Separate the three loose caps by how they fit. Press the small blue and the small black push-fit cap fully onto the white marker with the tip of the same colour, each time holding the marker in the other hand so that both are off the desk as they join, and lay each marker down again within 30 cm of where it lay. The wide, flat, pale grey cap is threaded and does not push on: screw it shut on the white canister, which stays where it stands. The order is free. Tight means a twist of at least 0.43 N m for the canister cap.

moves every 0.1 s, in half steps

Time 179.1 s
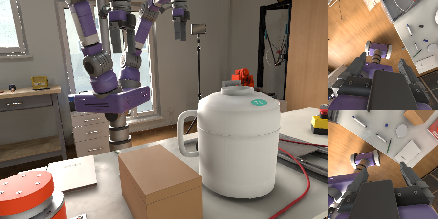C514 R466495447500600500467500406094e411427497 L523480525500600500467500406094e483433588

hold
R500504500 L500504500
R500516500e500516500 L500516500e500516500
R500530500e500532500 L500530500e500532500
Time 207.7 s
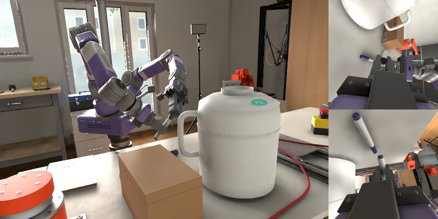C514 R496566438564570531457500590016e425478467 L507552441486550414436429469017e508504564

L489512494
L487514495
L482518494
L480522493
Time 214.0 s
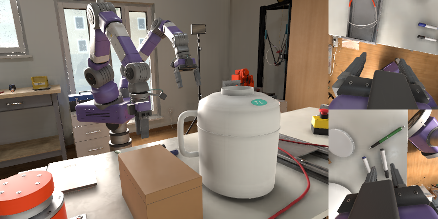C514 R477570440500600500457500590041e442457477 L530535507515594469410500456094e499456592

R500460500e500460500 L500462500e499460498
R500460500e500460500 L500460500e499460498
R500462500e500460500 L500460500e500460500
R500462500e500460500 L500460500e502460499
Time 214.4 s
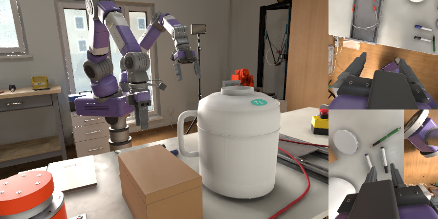C514 R477561440500600500457500590041e442448477 L530526507515594469410500456094e498447592

R500458500e500458500 L500460500e500460500
R500462500e502460499 L500464500e501460497
R500474500e505466496 L500472500e503464497
R500488500e505482496 Le503478497
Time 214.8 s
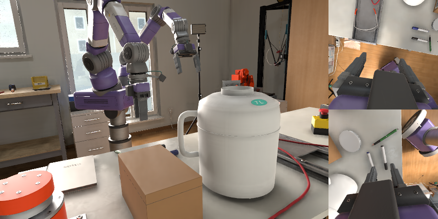C514 R477554440500600500457500590041e443440476 L530519507515594469410500456094e499439592

L500498500
hold
hold
hold
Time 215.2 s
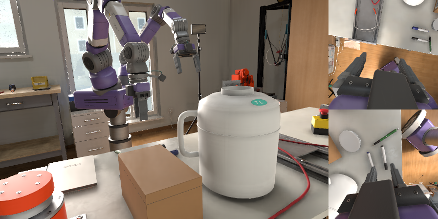C514 R477554440500600500457500590041e443439476 L530519507515594469410500456094e499438592

R496502491492486501500
R490508480482470503500
R486512471476460504500
R484512467472454505540
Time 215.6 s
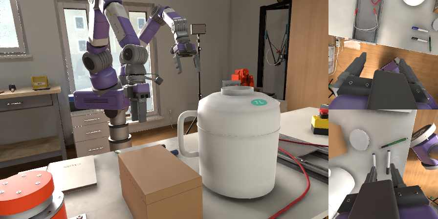C514 R475556435499599486437511577041e444439477 L530519507515594469410500456094e499438592

R486512465470450506540
R487512464470450506540
R486514465470450506540
R486514465470450506540
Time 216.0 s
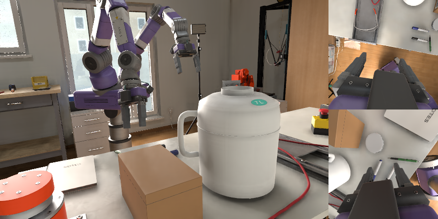C514 R471559428505593464412521543068e451439482 L530519507515594469410500456094e499438592

R488514466470450506534
R491510467470450506500
R492508464469450504500
R489508463467448505500
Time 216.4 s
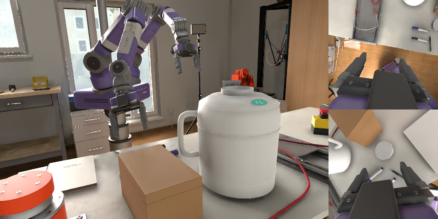C514 R469562420519584449403523501094e474451492 L530519507515594469410500456094e499438592

R488508466467448505500
R489510468469450504500e543588484
R492512469469450504500
R492512471469450504500
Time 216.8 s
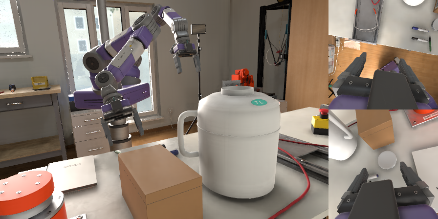C514 R467564413537572441410514460094e484470489 L530519507515594469410500456094e499438592

R495514467469452504500 L500500500
R503520464472454505500e492578454
R513530464480464504500e492572464
R523534462487478501500
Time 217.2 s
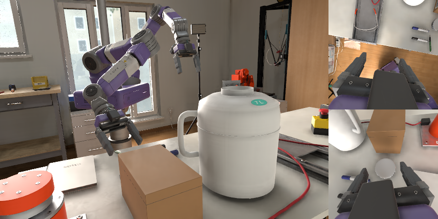C514 R469570406553563443426502433094e483486479 L530519507515594469410500456094e499438592

R526530468494490500500
R521522476
R510514487
R505504496500500500500
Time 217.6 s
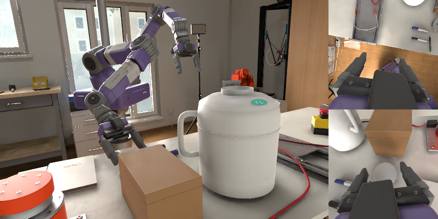C514 R472574401555562443428500431094e482492477 L530519507515594469410500456094e499438592

hold
hold
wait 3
R505512496
R508524492
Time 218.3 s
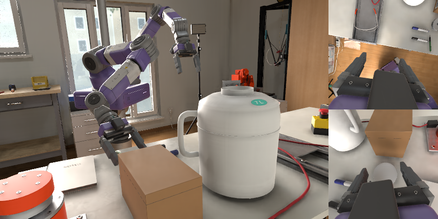C514 R473575401555562443428500431094e482492477 L530519507515594469410500456094e499438592

R507532491
R507536491499500498500
R505534496e498532496 Le500498500
R502530499
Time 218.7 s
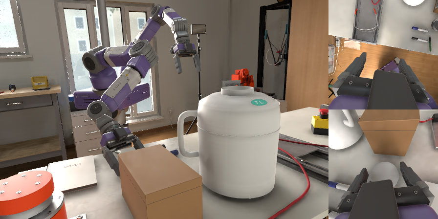C514 R474581399555561443428501431094e481498475 L530519507515594469410500456094e499438592

R502524499
R500520500
R500510500
hold
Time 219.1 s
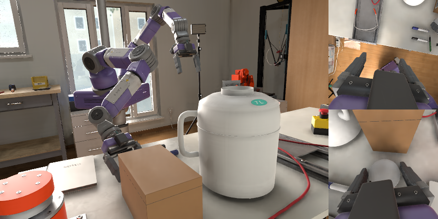C514 R475586399555561443428501431094e480501475 L530519507515594469410500456094e499438592

R498500501
R498500501500500500481
hold
hold
hold
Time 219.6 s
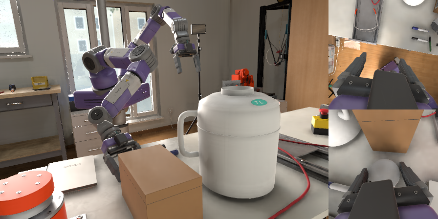C514 R474586399555561443428501431088e480502475 L530519507515594469410500456094e499438592

hold
hold
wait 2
R496472506
R492442512499500503500e512456513 Le500500500
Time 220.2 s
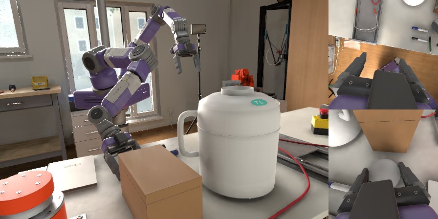C514 R474586399555561443428501431087e480500475 L530519507515594469410500456094e499438592

R496418517499498503500e515438522
R504404520e513424527
R515400522500496500500e512418534
R529402523500494500500e510420541
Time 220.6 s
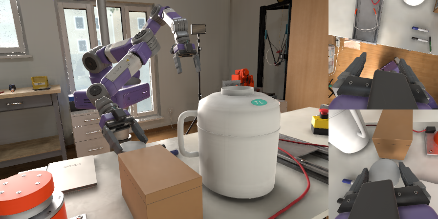C514 R475564404555562444429499429087e484484481 L530519507515594469410500456094e499438592

R539402521500494500500e510422550
R545406520502494499500e508424555
R547408520502494499500e501428556
R547406520500494500500e496430558
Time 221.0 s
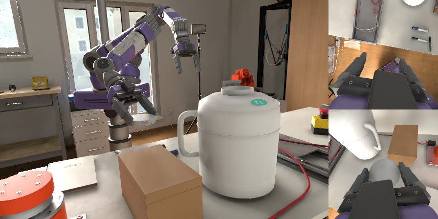C514 R484543409558562447432500426087e485467493 L530519507515594469410500456094e499438592

R547406520500494500500e491434558
R547406520500492500500e489440557
R549408519500492500500e486446555
R555412512500494500500e486456549
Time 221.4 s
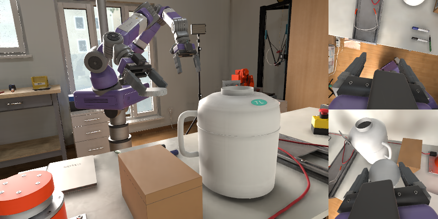C514 R494522413560562450436500423087e482453506 L530519507515594469410500456094e499438592

R566424499499492498500e490472532
R579438483499492498500e496490510
R587460464500492500500e503508486
R591480454500492500500e508526466
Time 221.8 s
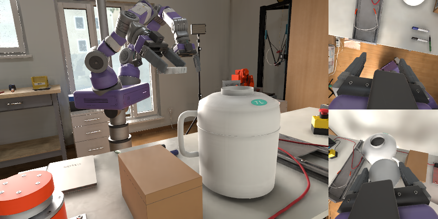C514 R508509411563562453440500420087e481451508 L530519507515594469410500456094e499438592

R591492448499492498500e509536453
R590496446497492499500e508542447
R588498446499492498500e506548441
R585498448500492500500e501554435
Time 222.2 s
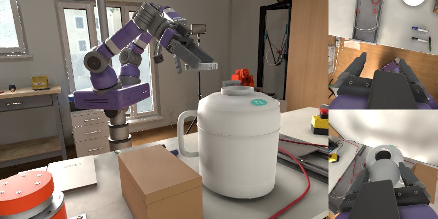C514 R528507400566562457445499416087e483460497 L530519507515594469410500456094e499438592

R575498452500492500500e493554436
R563498459499494498500
R552500468
R538500476499496498500
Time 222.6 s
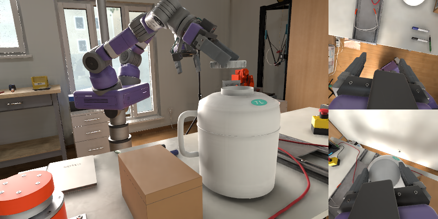C514 R544507390567562460449499414087e481470484 L530519507515594469410500456094e499438592

R520502485
hold
hold
hold
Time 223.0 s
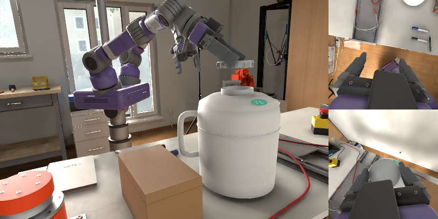C514 R548507388568562461451499413087e479473480 L530519507515594469410500456094e499438592

hold
hold
hold
R501508502500494500500
R503516501500486500500
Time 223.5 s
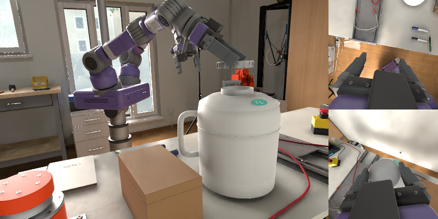C514 R548507388569562462452499412087e479473479 L530519507515594469410500456094e499438592

R502522499500478500500
R502526499502476499500
R504528498502478499500
R504530498500484500500
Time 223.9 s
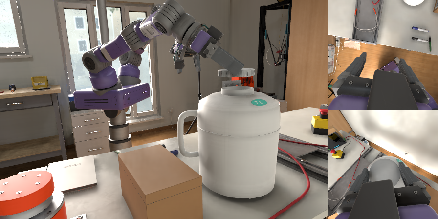C514 R549513388574562474467500405087e473479471 L530519507515594469410500456094e499438592

R503528497499490498500
R504524498
R502520499
R502514499
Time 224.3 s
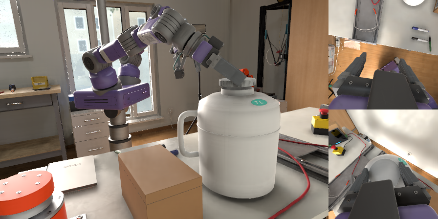C514 R549518387576561478472500404087e472484468 L530519507515594469410500456094e499438592

R502512499
R499512498
R499512498
R500512500
